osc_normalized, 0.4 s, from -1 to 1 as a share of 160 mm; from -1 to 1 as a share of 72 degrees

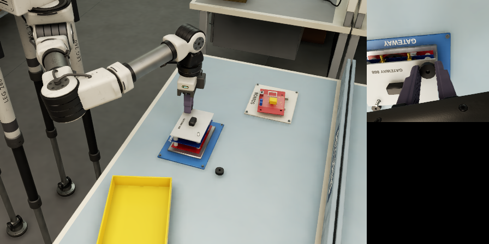R 649 125 85, 0 0 -100, -41 91 0, 23. Base. Camera 1214 -690 837, -45 63 -63, 81 59 1

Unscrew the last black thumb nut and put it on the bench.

[0.000, 0.002, 0.001, 0.000, 0.000, 0.416, 0.31, 0.000, 0.000, 0.000]
